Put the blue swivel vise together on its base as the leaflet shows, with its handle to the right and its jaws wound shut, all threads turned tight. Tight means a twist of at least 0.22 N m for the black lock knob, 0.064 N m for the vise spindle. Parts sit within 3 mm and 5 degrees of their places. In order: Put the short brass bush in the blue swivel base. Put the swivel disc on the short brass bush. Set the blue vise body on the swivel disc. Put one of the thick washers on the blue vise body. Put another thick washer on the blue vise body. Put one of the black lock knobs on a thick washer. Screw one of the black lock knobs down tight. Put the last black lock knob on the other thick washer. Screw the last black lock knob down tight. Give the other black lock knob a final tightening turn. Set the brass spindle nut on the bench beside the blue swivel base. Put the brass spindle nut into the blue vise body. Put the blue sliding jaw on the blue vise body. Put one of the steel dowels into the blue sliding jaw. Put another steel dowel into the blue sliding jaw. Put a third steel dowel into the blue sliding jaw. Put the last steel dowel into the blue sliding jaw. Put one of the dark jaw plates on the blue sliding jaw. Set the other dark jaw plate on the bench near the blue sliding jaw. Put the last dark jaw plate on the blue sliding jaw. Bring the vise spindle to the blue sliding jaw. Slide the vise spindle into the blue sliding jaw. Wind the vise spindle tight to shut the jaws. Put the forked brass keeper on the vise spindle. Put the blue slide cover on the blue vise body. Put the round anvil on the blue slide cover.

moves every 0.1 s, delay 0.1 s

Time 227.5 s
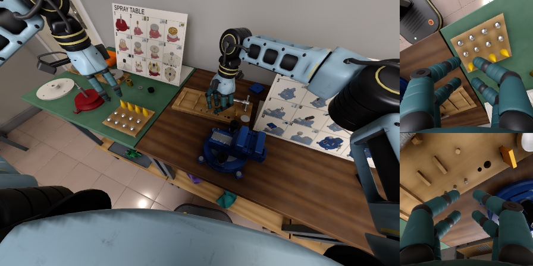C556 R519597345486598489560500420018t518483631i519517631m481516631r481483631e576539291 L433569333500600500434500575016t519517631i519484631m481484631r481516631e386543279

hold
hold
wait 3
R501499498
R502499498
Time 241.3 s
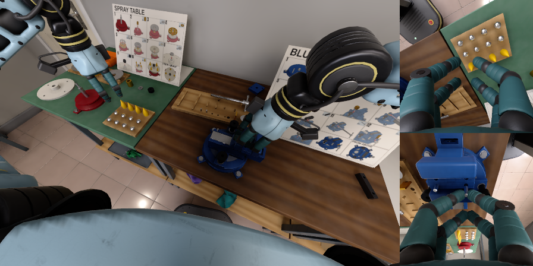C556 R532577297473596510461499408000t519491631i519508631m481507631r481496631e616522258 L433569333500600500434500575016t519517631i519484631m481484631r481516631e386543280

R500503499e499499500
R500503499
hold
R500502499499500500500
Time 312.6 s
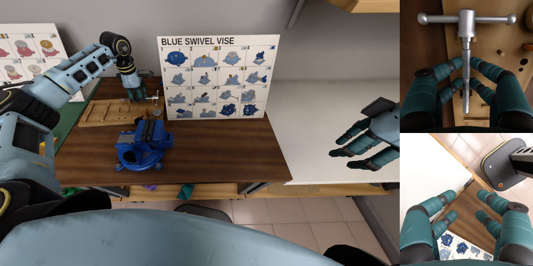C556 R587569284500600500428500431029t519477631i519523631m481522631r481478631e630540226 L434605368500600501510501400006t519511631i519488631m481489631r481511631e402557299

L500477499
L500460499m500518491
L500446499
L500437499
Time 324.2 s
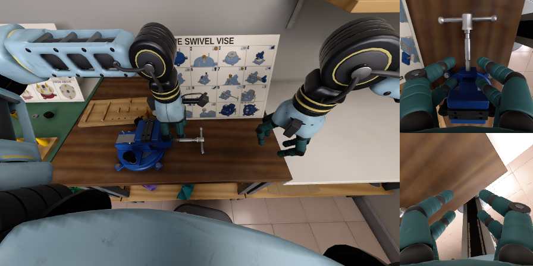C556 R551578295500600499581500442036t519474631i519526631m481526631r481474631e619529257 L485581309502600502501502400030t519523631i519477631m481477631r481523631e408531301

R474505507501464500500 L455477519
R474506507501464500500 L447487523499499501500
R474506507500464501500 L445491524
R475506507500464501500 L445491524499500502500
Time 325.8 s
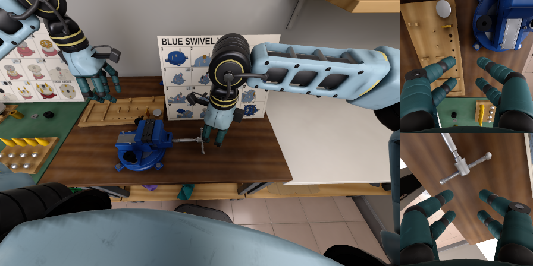C556 R515586306500600500541500591036t519474631i519526631m481526631r481474631e589533286 L432569332500600500502500400030t519523631i519477631m481477631r481523631e386541277

R479506506500468500500e480503508
R485509504501476501500 L501499499
R491512501501485501500 L501499499
R496510500
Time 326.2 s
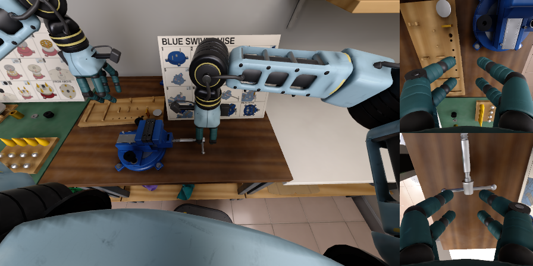C556 R507589308500600499500501600036t519474631i519526631m481526631r481474631e582535289 L432569332500600500502500400030t519523631i519477631m481477631r481523631e386541278

hold
R500501499500499500500
hold
hold
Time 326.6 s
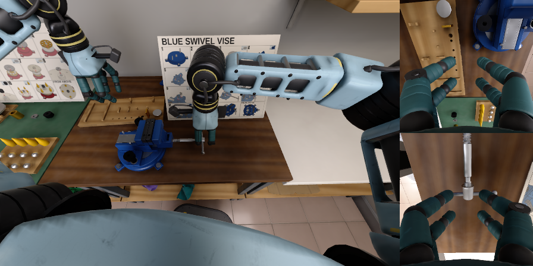C556 R506591308500600500497500600036t519474631i519526631m481526631r481474631e580536290 L432569332500600500502500400030t519523631i519477631m481477631r481523631e386541278

hold
hold
R502499499 L502499498
L503499498
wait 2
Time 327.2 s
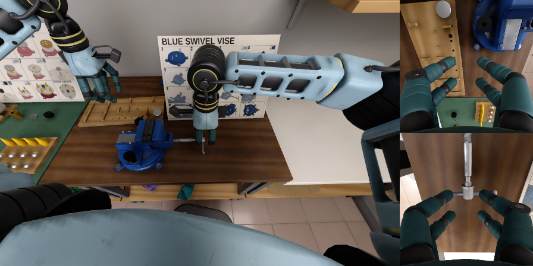C556 R506591308500600500496500600036t519474631i519526631m481526631r481474631e581536290 L433569332500600500502500400030t519523631i519477631m481477631r481523631e386541278

hold
R501508499
R501515500
R500520500
R500520500
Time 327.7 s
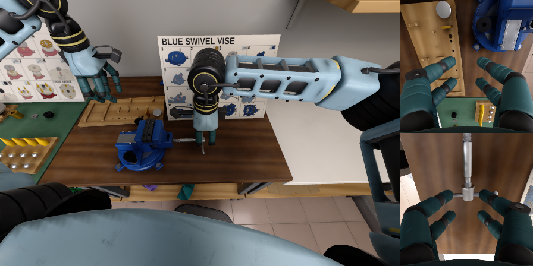C556 R506593309500600500496500600036t519474631i519526631m481526631r481474631e581537290 L433569332500600500502500400030t519523631i519477631m481477631r481523631e386541278

R500513499
R501506499
hold
Rt500506500i500494500m500494500r500506500
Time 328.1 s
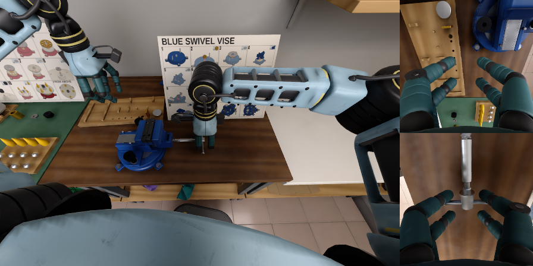C556 R506599309500600499496501600036t519474631i519526631m481526631r481474631e580540291 L433569332500600500502500400030t519523631i519477631m481477631r481523631e386541278

Rt500512500i500488500m500488500r500512500
Rt500512500i500488500m500488500r500512500
Rt500502499i500497499m500496499r500504499
Rt500506497i500489496m500489496r500510496
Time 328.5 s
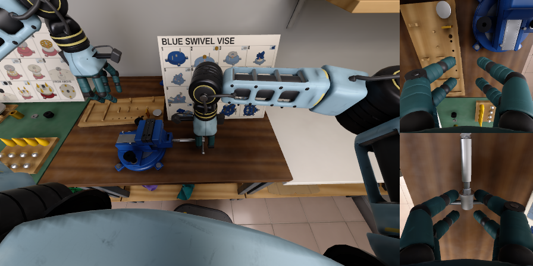C556 R506599309500600500496500600019t519483631i519518631m481517631r481483631e580540291 L433569332500600500502500400030t519523631i519477631m481477631r481523631e386541278

Rt500512494i500480490m500482491r500518491
R500499498501501500500t500516493i500475488m500477488r500523488
R498497497501502497500i500477489m500484492r500516492
R496494497501502495500t500516494i500476489r500513493
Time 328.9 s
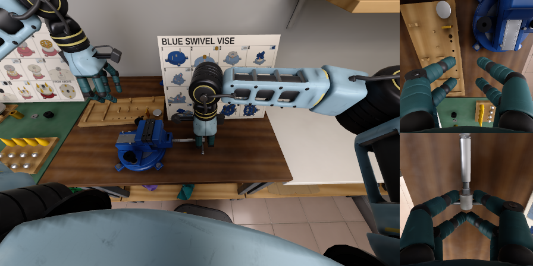C556 R506599309500600500497500600016t519484630i519516630m481506627r481494627e580540291 L433569332500600500502500400030t519523631i519477631m481477631r481523631e386541278

R492494497500502495500
R490496497
R492498498
hold
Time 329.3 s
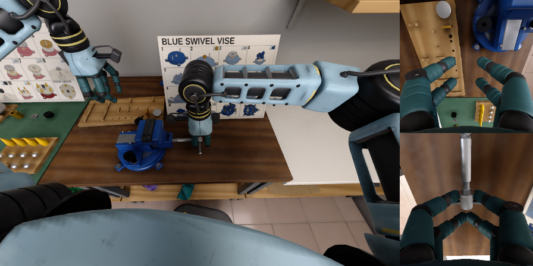C556 R504597308506600500499500600015t519485630i519516630m481505627r481494626e575538292 L433569332500600500502500400030t519523631i519477631m481477631r481523631e386541278

R500498499
hold
hold
hold
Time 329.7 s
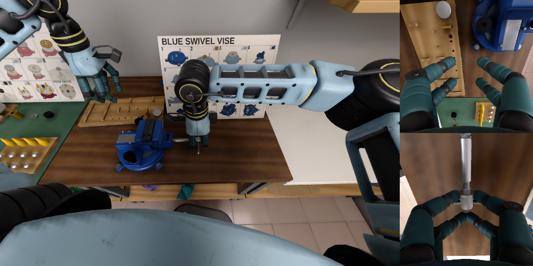C556 R503597308506600500499500600015t519485630i519516630m481505627r481494626e574538292 L433569332500600500502500400030t519523631i519477631m481477631r481523631e386541278

R499499499
R497500499
R495500499
R495499499
R496499499
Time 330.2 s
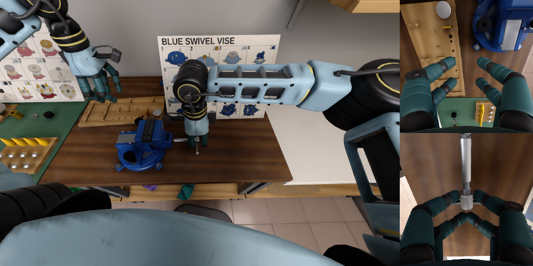C556 R502597308506600500499500600015t519485630i519516630m481505627r481494626e573538292 L433569332500600500502500400030t519523631i519477631m481477631r481523631e386541278

R496499499
R496499499
R496499498
R496499498
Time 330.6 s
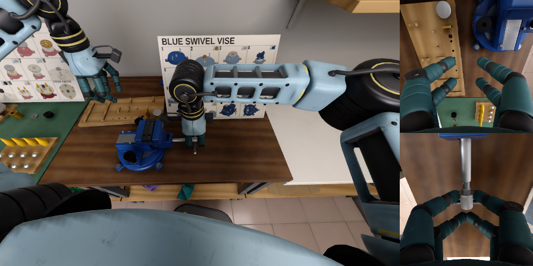C556 R500597308506600500499500600015t519485630i519516630m481505627r481494626e571538292 L433569332500600500502500400030t519523631i519477631m481477631r481523631e386541278

R496499499
R495500499
R495500499
R494500498
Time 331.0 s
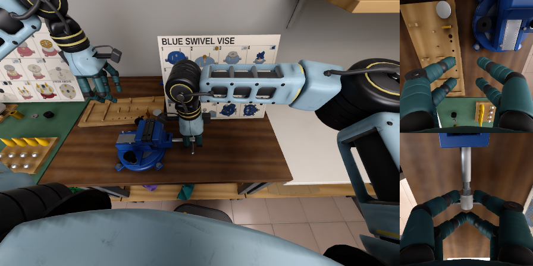C556 R498597308506600500499500600015t519485630i519516630m481505627r481494626e570538292 L433569332500600500502500400030t519523631i519477631m481477631r481523631e386541278

R494499499
R494499499
R495500499
R495500498
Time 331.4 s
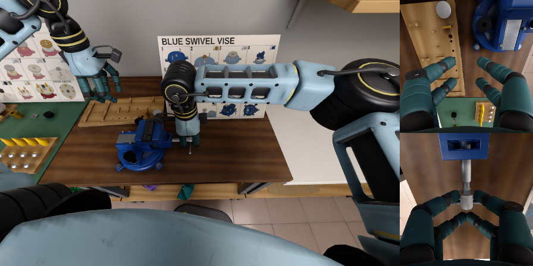C556 R496598308506600500499500600015t519485630i519516630m481505627r481494626e567538293 L433569332500600500502500400030t519523631i519477631m481477631r481523631e386541278

R495500498
R495500498
R494500499
R494500499
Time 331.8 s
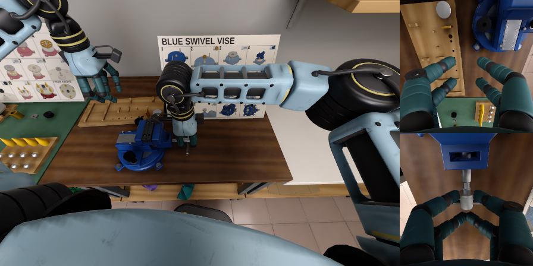C556 R493598308506600500499500600015t519485630i519516630m481505627r481494626e565539293 L433569332500600500502500400030t519523631i519477631m481477631r481523631e386541278

R494500499
R495500499
R496500499
R497500499
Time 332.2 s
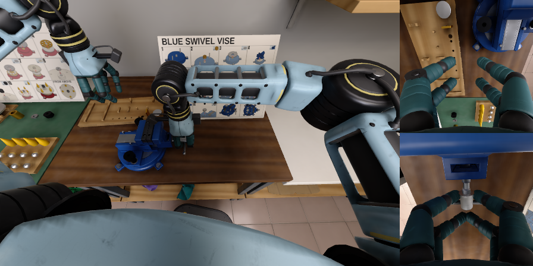C556 R491598308506600500499500600015t519485630i519516630m481505627r481494626e563539293 L433569332500600500502500400030t519523631i519477631m481477631r481523631e386541278

R497500499
R497500499
R497500498
R497500498
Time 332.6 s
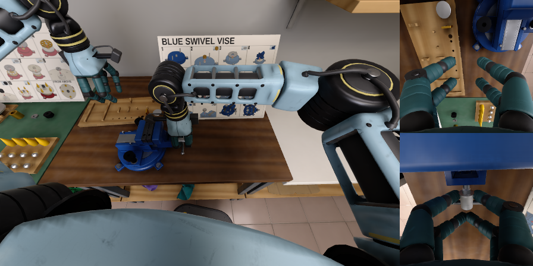C556 R490598308506600500499500600015t519485630i519516630m481505627r481494626e562539293 L433569332500600500502500400030t519523631i519477631m481477631r481523631e386541278

R497500498
R497500499
R497500499
R497500499
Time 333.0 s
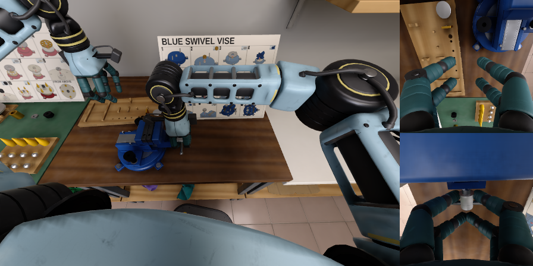C556 R489598308506600500499500600015t518485630i519516630m481505627r481494626e561539293 L433569332500600500502500400030t519523631i519477631m481477631r481523631e386541278

R501500499
hold
hold
hold
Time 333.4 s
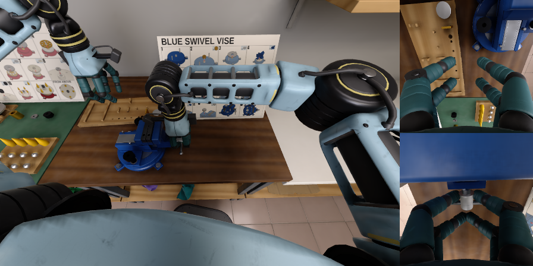C556 R489598308506600500499500600015t518485630i519516630m481505627r481494626e560539293 L433569332500600500502500400030t519523631i519477631m481477631r481523631e386541278

R500500499
hold
R501499499
hold
hold
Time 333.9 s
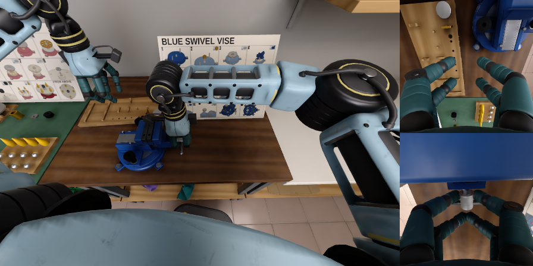C556 R489598308506600500499500600015t518485630i519516630m481505627r481494626e561539293 L433569332500600500502500400030t519523631i519477631m481477631r481523631e386541278

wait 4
Rm500489494r500512493
Rt500510497i500482493m500492496r500508496
Rt500503499i500495498m500499499r500501499
Rt500499500i500501500m500503500r500497500
Rt500497500i500504500m500506500r500495500
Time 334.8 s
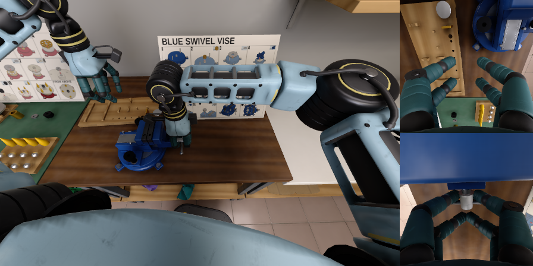C556 R489598308506600500499500600017t519484630i519517630m481506627r481493627e561539293 L433569332500600500502500400030t519523631i519477631m481477631r481523631e386541278

Rt500495500i500505500m500508501r500492501
Rt500491500i500508500m500514503r500487503
Rt500494500i500506500m500513503r500487503
Rt500496501m500511503r500489503
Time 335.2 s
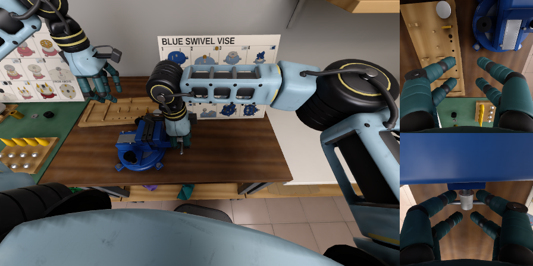C556 R489598308506600500499500600030t519477630i519523631m481516628r481484628e561539293 L433569332500600500502500400030t519523631i519477631m481477631r481523631e386541278

R501497499m500507502r500493502
R500489499
R500481499500503501500t500493500i500507501m500510501r500490501
R502477498498512503500t500481500i500519501m500520501r500480501
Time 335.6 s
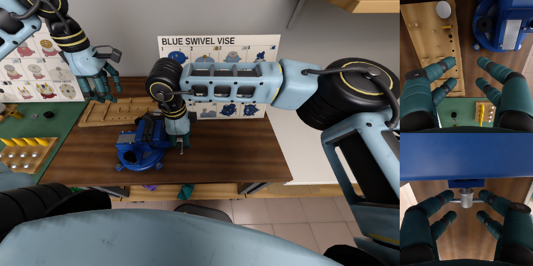C556 R489595308506600500499500600035t519475631i519526631m481525631r481476631e561538293 L433569332500600500502500400030t519523631i519477631m481477631r481523631e386541278

R505478497496522506500t500470500i500530500m500530500r500469500
R507484498495530507500r500475500
R507490498493533507500i500516499
R507495498492534507500
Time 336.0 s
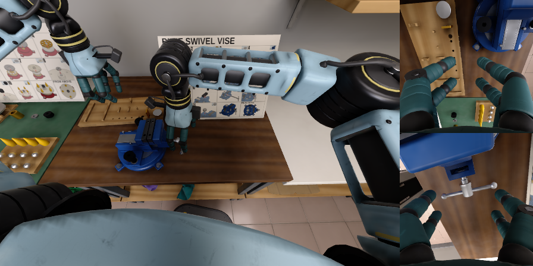C556 R490588308498600495527505596090t519446632i519552632m481552632r481448632e565536292 L433569332500600500502500400030t519523631i519477631m481477631r481523631e386541278

R507496497491535506500
R507496497490535505500
R507496497488534505500
R507496497487534504500
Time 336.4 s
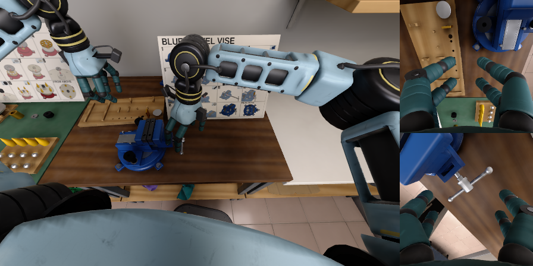C556 R492587307486598486564519574096t519444631i519556631m481555631r481445631e572538292 L433569332500600500502500400030t519523631i519477631m481477631r481523631e386541278

R508496497486534503500
R508496498486534502500
R507496498485533502500
R507496497484532501500e515502496
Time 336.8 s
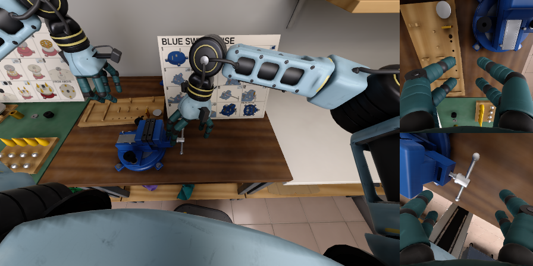C556 R494586306475594478588532536096t519444631i519556631m481555631r481444631e579540291 L433569332500600500502500400030t519523631i519477631m481477631r481523631e386541278

R507496497483532501500
R507496497482531500500
R507496497480531499500
R507497497479530498500
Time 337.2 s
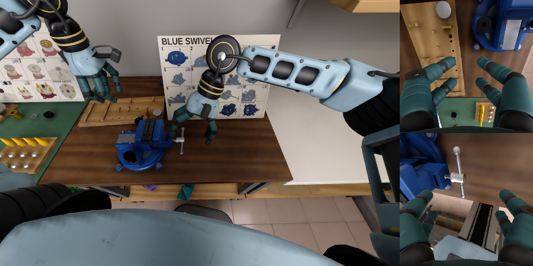C556 R496584305464588470593535491096t519444631i519556631m481555631r481444631e585541289 L433569332500600500502500400030t519523631i519477631m481477631r481523631e386541278

R507497498479530498500
R507496498478529497500
R507496497477528497500
R507496497476527496500
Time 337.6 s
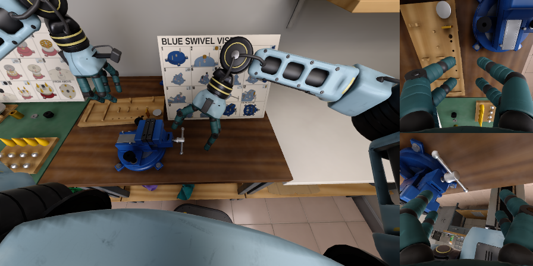C556 R498583305454580463582524449096t519444631i519556631m481555631r481444631e590543288 L433569332500600500502500400030t519523631i519477631m481477631r481523631e386541278

R507497497476526496500
R507497498475525495500
R507497497474525494500
R507496497473524494500e509500495
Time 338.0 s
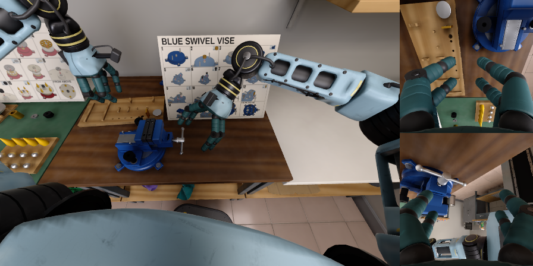C556 R500581304445571456561499421096t519444631i519556631m481555631r481444631e594545286 L433569332500600500502500400030t519523631i519477631m481477631r481523631e386541278

R507496497473523494500
R507496497472522493500
R507497497471521492500
R507497497471520492500
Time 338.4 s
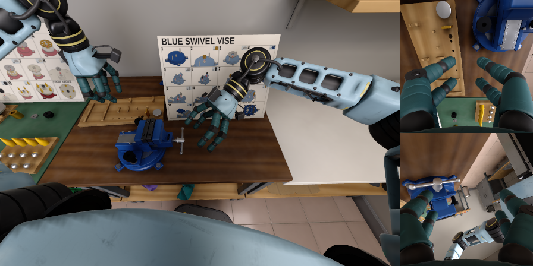C556 R502580303437560451534464413096t519444631i519556631m481556631r481444631e598545284 L433569332500600500502500400030t519523631i519477631m481477631r481523631e386541278

R507497497470518492500
R507496497470517492500
R506497497469516491500
R506497497469516491500
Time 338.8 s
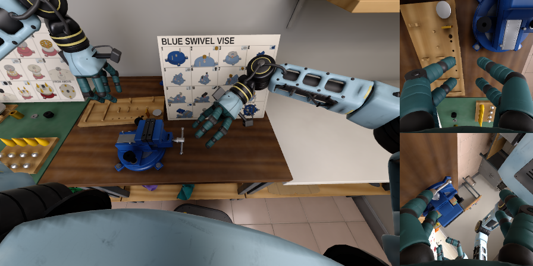C556 R504579302430547446509431428096t519444631i519556631m481556631r481444631e601546282 L433569332500600500502500400030t519523631i519477631m481477631r481523631e386541278

R505497497468515491500
R499497497469513491500
R491497497473510492500
R479498498482506495500
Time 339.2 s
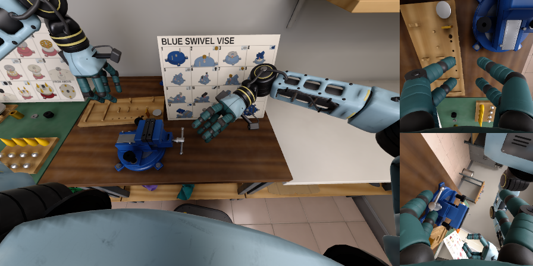C556 R505577302425534443488409461096t519444631i519556631m481555631r481444631e602548281 L433569332500600500502500400030t519523631i519477631m481477631r481523631e385541278

R471499498
R470499498
R475499498
R479499498
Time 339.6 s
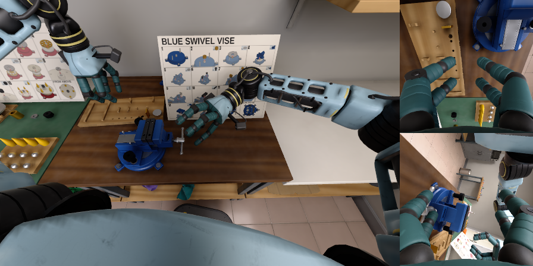C556 R495577301424530442484405472096t519444631i519556631m481555631r481444631e597549285 L433569332500600500502500400030t519523631i519477631m481477631r481523631e386541278

R483500498
R490500498
hold
hold
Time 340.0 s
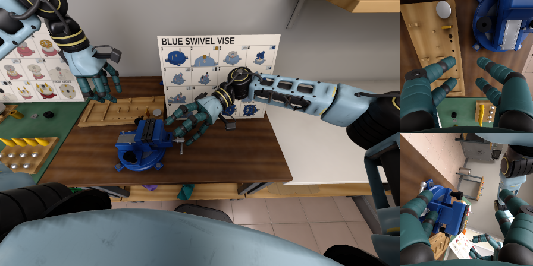C556 R489577301424530442484405472096t519444631i519556631m481555631r481444631e592549287 L433569332500600500502500400030t519523631i519477631m481477631r481523631e386541278

hold
R500506518500500499500e486499506
R499514534e475505511
R498530531
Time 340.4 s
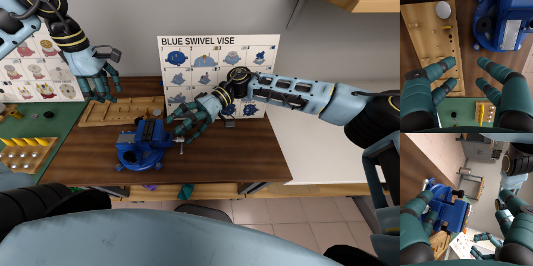C556 R489578305424530442484405472096t519444631i519556631m481556631r481444631e591549288 L433569332500600500502500400030t519523631i519477631m481477631r481523631e386541278

R499545512
R500546484
R501535462
R502511450r500498499
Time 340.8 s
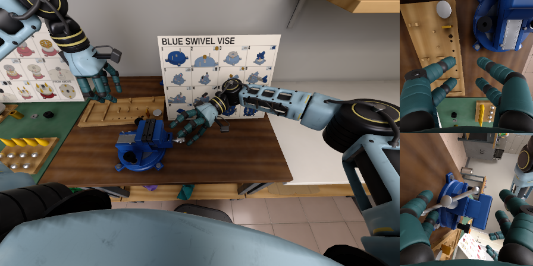C556 R488593307424530442484405472096t519444631i519556631m481555631r481445632e585556290 L433569332500600500502500400030t519523631i519477631m481477631r481523631e386541277

R502486450r500498499
R502463465
R501450486
R500452513500500500500
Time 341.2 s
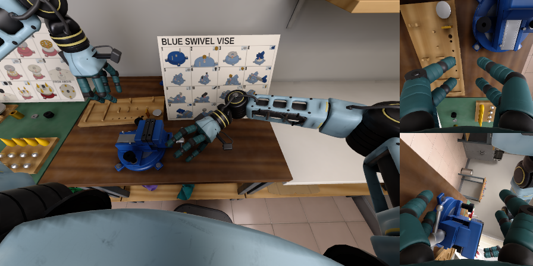C556 R489587292424531443483406472096t519444631i519556631m481556631r481442630e594553286 L433569332500600500502500400030t519523631i519477631m481477631r481523631e386541278

R499464534
R498488547
R498512548r500502501
R499535532
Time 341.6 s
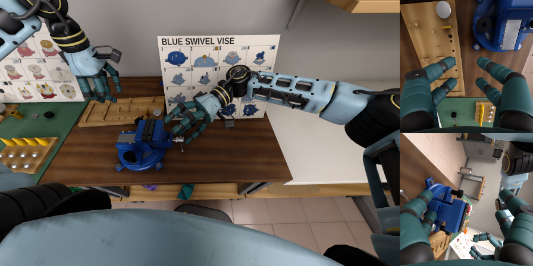C556 R488577305424531443483406472096t519444631i519556631m481556631r481443630e591548288 L433569332500600500502500400030t519523631i519477631m481477631r481523631e386541278

R500548511
R501547484
R501536463e516512493
R502511450
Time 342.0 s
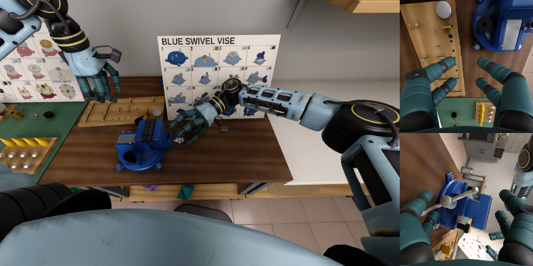C556 R488593307424530442484405472096t519444631i519556631m481556631r481445632e585556290 L433569332500600500502500400030t519523631i519477631m481477631r481523631e386541277

R502487450r500498500
R501463465
R501451485r500499500
R500452513
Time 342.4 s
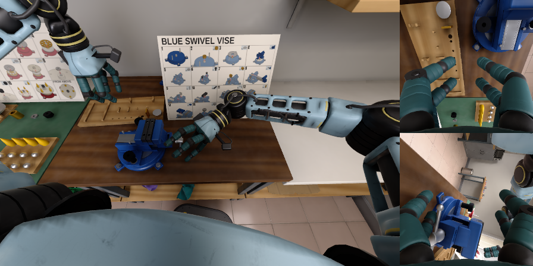C556 R488587292424531443483406471096t519444631i519556631m481556631r481442631e594553286 L433569332500600500502500400030t519523631i519477631m481477631r481523631e386541278

R499463534r500501500
R498488547
R498512547r500502500
R499535532
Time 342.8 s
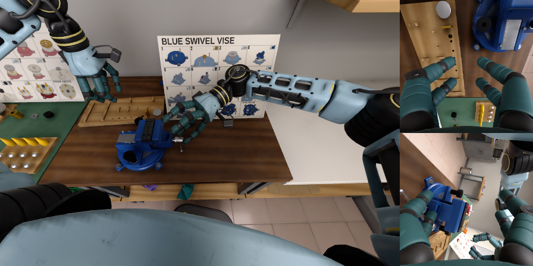C556 R487577305424531443483406472096t519444631i519556631m481556631r481443631e590547288 L433569332500600500502500400030t519523631i519477631m481477631r481523631e386541278

R500548512
R501548484
R501537463
R502511450r500498499e524498491
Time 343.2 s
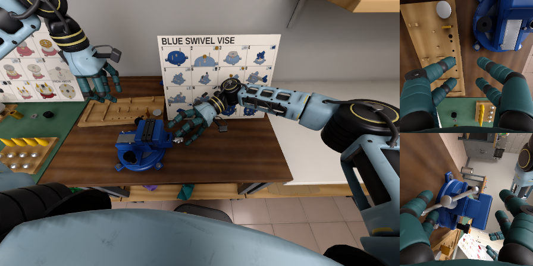C556 R487592307424530443484405472096t519444631i519556631m481556631r481446631e584556290 L433569332500600500502500400030t519523631i519477631m481477631r481523631e386541277

R502487450e527485489
R501463465
R500451485r500499500
R500452513
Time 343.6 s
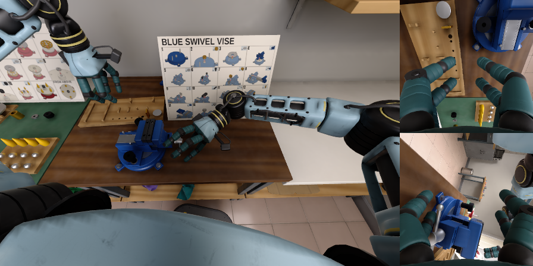C556 R487588292424531443483406471096t519444631i519556631m481556631r481443630e593553287 L433569332500600500502500400030t519523631i519477631m481477631r481523631e386541278

R499463534r500501501
R499488547r500502501
R498512547
R499535532
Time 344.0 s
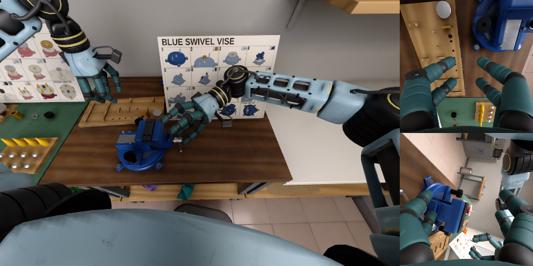C556 R487577302424531443483406471096t519444631i519556631m481556631r481443631e589548288 L433569332500600500502500400030t519523631i519477631m481477631r481523631e386541278

R499548512r500501500
R501548484
R501537463r500499500
R502511450
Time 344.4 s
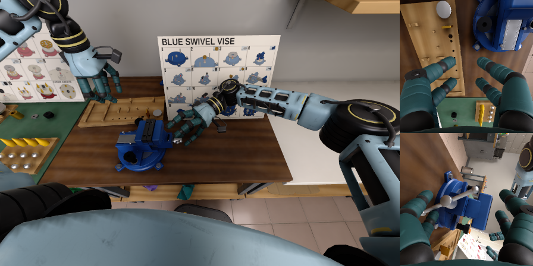C556 R486593307424530442484405472096t519444631i519556631m481556631r481446632e584556290 L433570332500600500502500400030t519523631i519477631m481477631r481523631e386541277

R502486450r500498500
R501463465r500498499
R500450485e509471497 Le501499501
R500452513
